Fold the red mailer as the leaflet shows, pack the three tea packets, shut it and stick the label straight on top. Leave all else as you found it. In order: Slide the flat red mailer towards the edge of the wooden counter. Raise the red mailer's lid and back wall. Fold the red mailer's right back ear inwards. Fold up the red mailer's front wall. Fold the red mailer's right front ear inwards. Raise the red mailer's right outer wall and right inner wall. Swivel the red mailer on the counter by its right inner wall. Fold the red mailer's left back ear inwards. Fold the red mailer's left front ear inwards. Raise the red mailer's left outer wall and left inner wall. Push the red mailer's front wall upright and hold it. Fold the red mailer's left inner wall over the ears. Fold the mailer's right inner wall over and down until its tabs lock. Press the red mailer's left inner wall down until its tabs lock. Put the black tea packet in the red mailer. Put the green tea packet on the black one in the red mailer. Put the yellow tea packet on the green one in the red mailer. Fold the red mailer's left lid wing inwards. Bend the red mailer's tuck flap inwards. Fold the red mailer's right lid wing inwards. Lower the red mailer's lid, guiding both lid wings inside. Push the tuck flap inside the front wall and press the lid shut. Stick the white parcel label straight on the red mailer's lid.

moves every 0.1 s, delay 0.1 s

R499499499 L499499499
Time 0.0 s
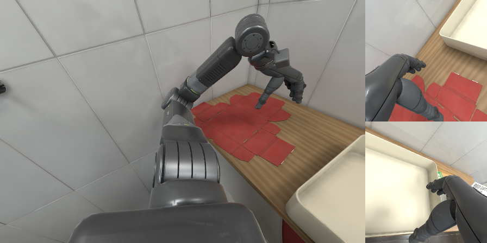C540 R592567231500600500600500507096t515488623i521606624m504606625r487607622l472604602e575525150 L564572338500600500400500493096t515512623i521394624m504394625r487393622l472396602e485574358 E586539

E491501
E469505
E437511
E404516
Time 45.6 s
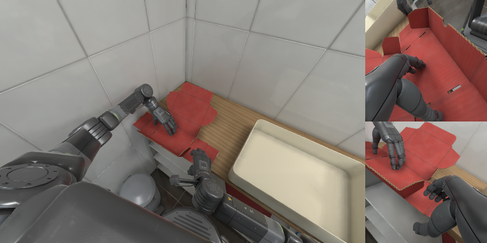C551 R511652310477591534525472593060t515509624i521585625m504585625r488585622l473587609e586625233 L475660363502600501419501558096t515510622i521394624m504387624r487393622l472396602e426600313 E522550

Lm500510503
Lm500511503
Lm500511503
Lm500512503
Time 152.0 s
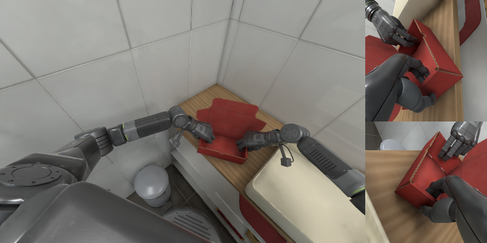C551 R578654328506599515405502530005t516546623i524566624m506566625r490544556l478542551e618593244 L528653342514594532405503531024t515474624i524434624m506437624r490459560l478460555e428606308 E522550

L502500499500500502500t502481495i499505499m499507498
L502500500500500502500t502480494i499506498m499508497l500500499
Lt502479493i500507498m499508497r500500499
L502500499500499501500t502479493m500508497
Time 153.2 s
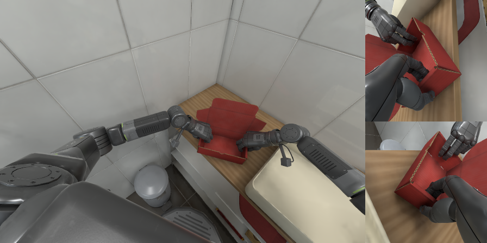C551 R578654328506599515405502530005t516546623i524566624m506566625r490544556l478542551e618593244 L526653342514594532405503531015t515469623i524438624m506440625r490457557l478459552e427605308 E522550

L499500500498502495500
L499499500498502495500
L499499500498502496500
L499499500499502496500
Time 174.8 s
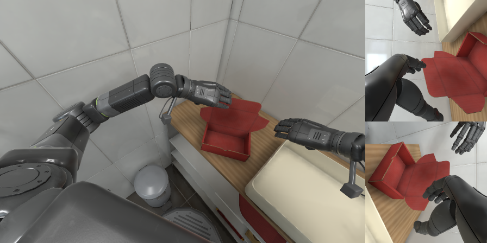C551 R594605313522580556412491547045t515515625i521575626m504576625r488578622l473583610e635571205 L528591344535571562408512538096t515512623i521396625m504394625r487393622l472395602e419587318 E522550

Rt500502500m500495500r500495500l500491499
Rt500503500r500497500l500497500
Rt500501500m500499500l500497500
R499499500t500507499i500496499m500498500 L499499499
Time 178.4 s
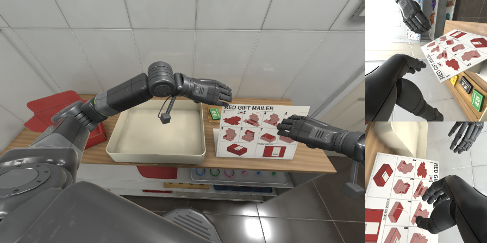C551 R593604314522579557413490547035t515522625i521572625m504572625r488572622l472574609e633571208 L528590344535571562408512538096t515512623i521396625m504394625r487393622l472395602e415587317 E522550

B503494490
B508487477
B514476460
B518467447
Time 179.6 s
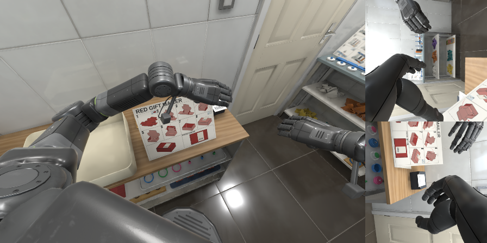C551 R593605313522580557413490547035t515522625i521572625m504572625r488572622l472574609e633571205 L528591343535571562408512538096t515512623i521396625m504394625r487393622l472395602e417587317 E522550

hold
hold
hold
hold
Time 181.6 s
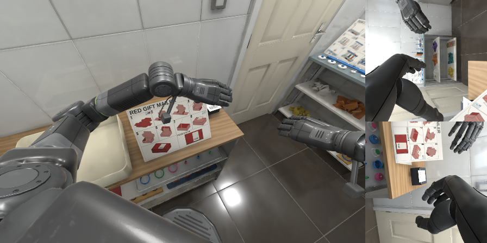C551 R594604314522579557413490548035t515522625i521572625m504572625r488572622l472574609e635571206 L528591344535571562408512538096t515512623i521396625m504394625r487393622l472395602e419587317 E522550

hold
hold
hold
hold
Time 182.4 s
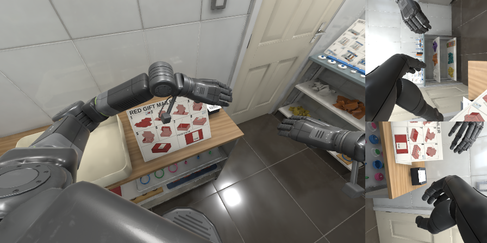C551 R594604314522579557413490548035t515522625i521572625m504572625r488572622l472574609e635571206 L528591344535571562408512538096t515512623i521396625m504394625r487393622l472395602e419587317 E522550

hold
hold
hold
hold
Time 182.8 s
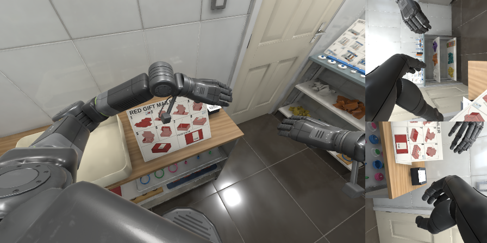C551 R594604314522579557413490548035t515522625i521572625m504572625r488572622l472574609e635571206 L528591344535571562408512538096t515512623i521396625m504394625r487393622l472395602e419587317 E522550

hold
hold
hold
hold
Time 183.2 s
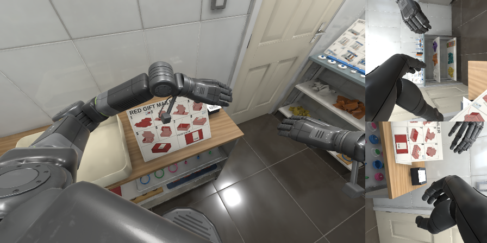C551 R594604314522579557413490548035t515522625i521572625m504572625r488572622l472574609e635571206 L528591344535571562408512538096t515512623i521396625m504394625r487393622l472395602e419587317 E522550

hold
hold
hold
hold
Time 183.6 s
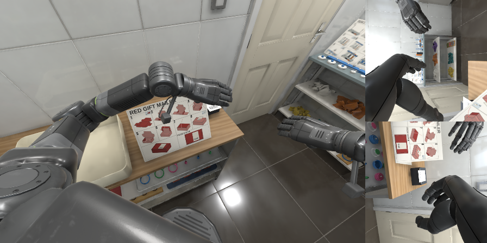C551 R594604314522579557413490548035t515522625i521572625m504572625r488572622l472574609e635571206 L528591344535571562408512538096t515512623i521396625m504394625r487393622l472395602e419587317 E522550

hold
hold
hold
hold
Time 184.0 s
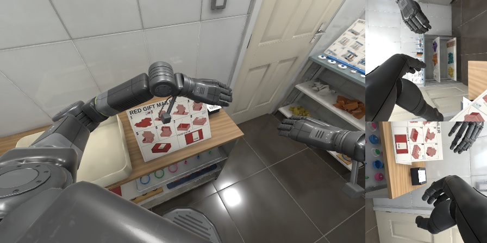C551 R594604314522579557413490548035t515522625i521572625m504572625r488572622l472574609e635571206 L528591344535571562408512538096t515512623i521396625m504394625r487393622l472395602e419587317 E522550

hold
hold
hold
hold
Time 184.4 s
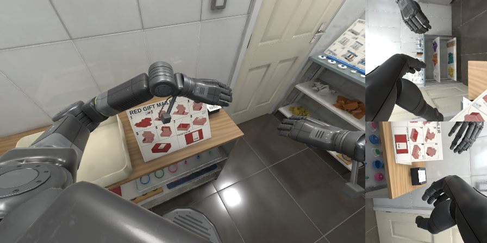C551 R594604314522579557413490548035t515522625i521572625m504572625r488572622l472574609e635571206 L528591344535571562408512538096t515512623i521396625m504394625r487393622l472395602e419587317 E522550

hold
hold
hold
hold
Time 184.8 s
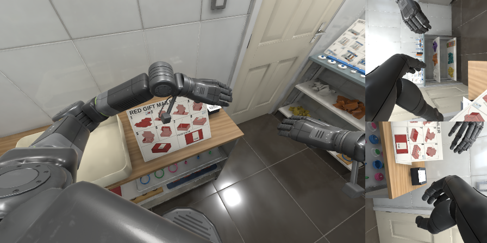C551 R594604314522579557413490548035t515522625i521572625m504572625r488572622l472574609e635571206 L528591344535571562408512538096t515512623i521396625m504394625r487393622l472395602e419587317 E522550

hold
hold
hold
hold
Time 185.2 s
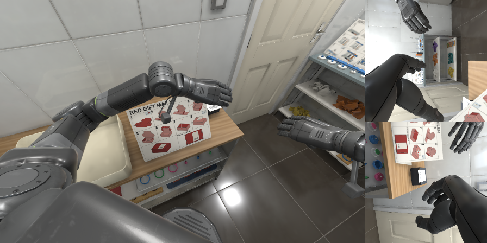C551 R594604314522579557413490548035t515522625i521572625m504572625r488572622l472574609e635571206 L528591344535571562408512538096t515512623i521396625m504394625r487393622l472395602e419587317 E522550

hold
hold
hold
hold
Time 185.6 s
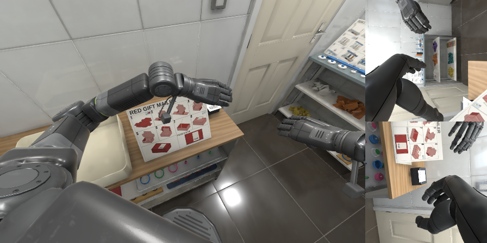C551 R594604314522579557413490548035t515522625i521572625m504572625r488572622l472574609e635571206 L528591344535571562408512538096t515512623i521396625m504394625r487393622l472395602e419587317 E522550

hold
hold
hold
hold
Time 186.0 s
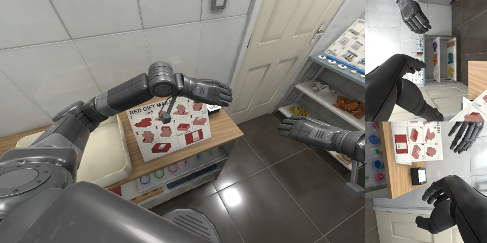C551 R594604314522579557413490548035t515522625i521572625m504572625r488572622l472574609e635571206 L528591344535571562408512538096t515512623i521396625m504394625r487393622l472395602e419587317 E522550

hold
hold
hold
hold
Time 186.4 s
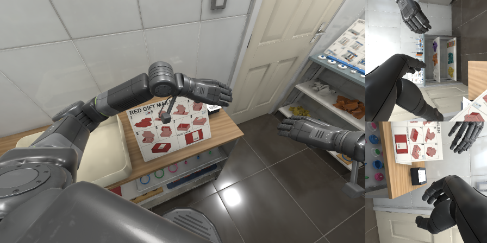C551 R594604314522579557413490548035t515522625i521572625m504572625r488572622l472574609e635571206 L528591344535571562408512538096t515512623i521396625m504394625r487393622l472395602e419587317 E522550

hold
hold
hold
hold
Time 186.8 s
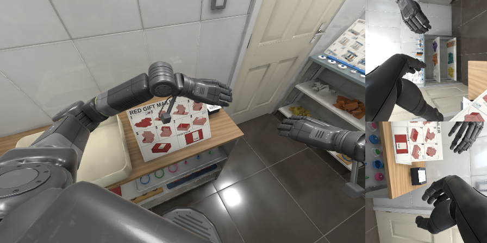C551 R594604314522579557413490548035t515522625i521572625m504572625r488572622l472574609e635571206 L528591344535571562408512538096t515512623i521396625m504394625r487393622l472395602e419587317 E522550

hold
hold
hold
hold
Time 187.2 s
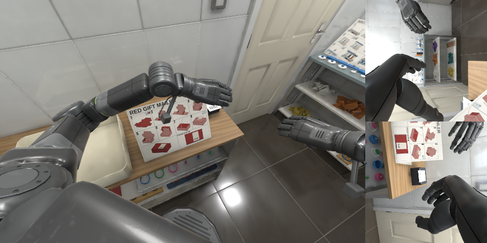C551 R594604314522579557413490548035t515522625i521572625m504572625r488572622l472574609e635571206 L528591344535571562408512538096t515512623i521396625m504394625r487393622l472395602e419587317 E522550

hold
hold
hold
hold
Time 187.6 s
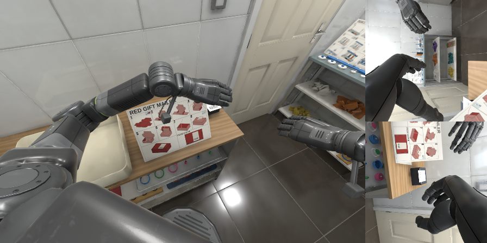C551 R594604314522579557413490548035t515522625i521572625m504572625r488572622l472574609e635571206 L528591344535571562408512538096t515512623i521396625m504394625r487393622l472395602e419587317 E522550

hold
L481502516495494500500t500498501i500501500m500503500r500503500l500502501
L462505532490489501500
L451504542487486500500
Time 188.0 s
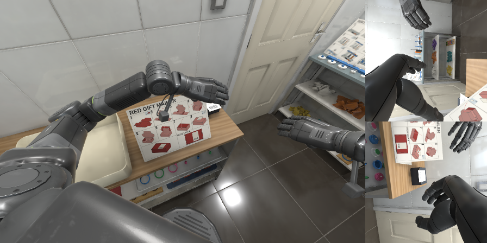C551 R594604314522579557413490548035t515522625i521572625m504572625r488572622l472574609e635571206 L521592350530575559406514530096t515511623i521399626m504396625r488395622l472397603e413585316 E522550

L451501544487485500500
L452502544486485499500
L453505543486485499500i500496499
L453512541486486499500
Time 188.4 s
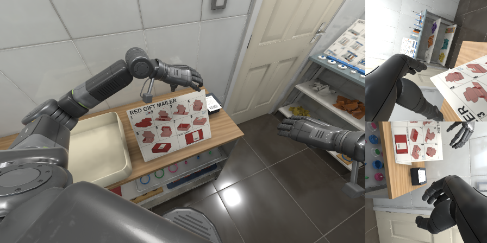C551 R594604314522579557413490548035t515522625i521572625m504572625r488572622l472574609e635571205 L500594368519586548402519506096t515510624i521401626m504397625r488396622l472397603e405580312 E522550

L454520539486487500500
L456529535486488500500
L459536529486490501500
L461545523486491502500
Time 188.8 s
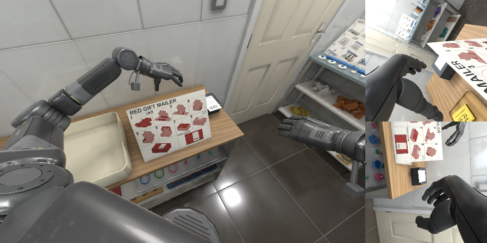C551 R594604314522579557413490548035t515522625i521572625m504572625r488572622l472574609e635571205 L484604381513593533403519487096t515510624i521397625m504397625r488396622l472397603e402580310 E522550

L464550518486493503500
L466557513486494504500
L468560509486495505500
L469564505487495506500
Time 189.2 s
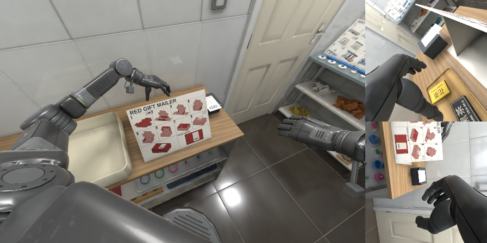C551 R594604313522579557413491548035t515522625i521572625m504572625r488572622l472574609e635571205 L468627388507599514404510474096t515510624i521397625m504397625r488396622l472397603e405584310 E522550

L472561503488496506500
L482539501493498504500
hold
L499499500
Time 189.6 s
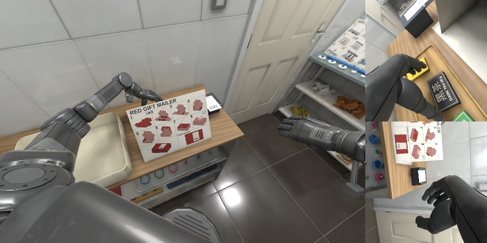C551 R594604313522580556413491548035t515522625i521572625m504572625r488572622l472574609e635571205 L458648388500600500405500469096t515510624i521397625m504397625r488396622l472397603e412590311 E522550

hold
hold
hold
hold
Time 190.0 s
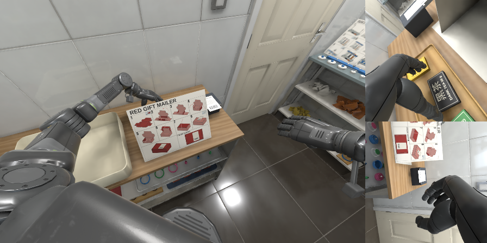C551 R594604314522579557413491548035t515522625i521572625m504572625r488572622l472574609e635571205 L458647389500600500405500469096t515510624i521397625m504397625r488396622l472397603e412589312 E522550

hold
L500498500
hold
hold
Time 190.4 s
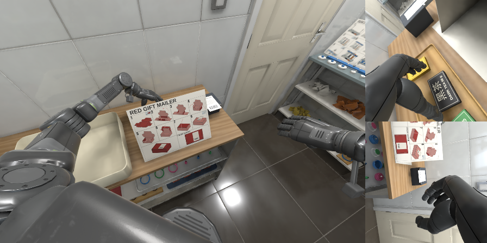C551 R594604314522579557413491548035t515522625i521572625m504572625r488572622l472574609e635571205 L458647389500600500405500469096t515510624i521397625m504397625r488396622l472397603e412589312 E522550

hold
L501513496500499500500
L502526493
L501528493e503508497
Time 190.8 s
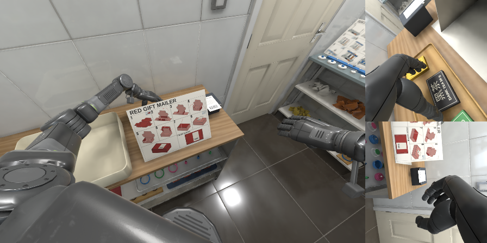C551 R594604314522579557413491548035t515522625i521572625m504572625r488572622l472574609e635571205 L459653388500600500405500468096t515510624i521397625m504397625r488396622l472397603e413592311 E522550

L500520497
L500511499
hold
Lt500496501
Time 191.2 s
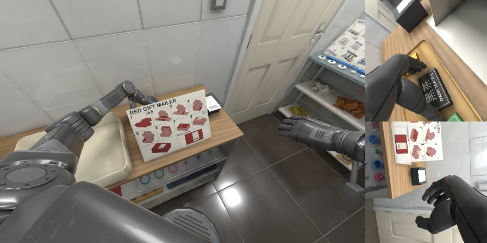C551 R594604314522579557413490548035t515522625i521572625m504572625r488572622l472574609e635571206 L459657388499600500405499468096t515513623i521397625m504397625r487396622l472397603e414593312 E522550

Lt501495502
Li500502501m500502500r500502500
Lt500494502i500504500m500505500r500504500l500502501
Lt500494502r500504500
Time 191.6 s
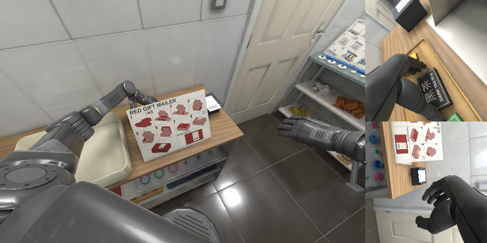C551 R594604314522579557413490548035t515522625i521572625m504572625r488572622l472574609e635571206 L459657388498600500405499468096t515513623i521399626m504399625r488398622l472398603e414592312 E522550

Li500504500m500505500r500504500l500501501
Lt500494502i500504500m500505500r500504500
Lt500493502i500505500m500505500r500505500
Li500504500m500505500r500505500l500503501
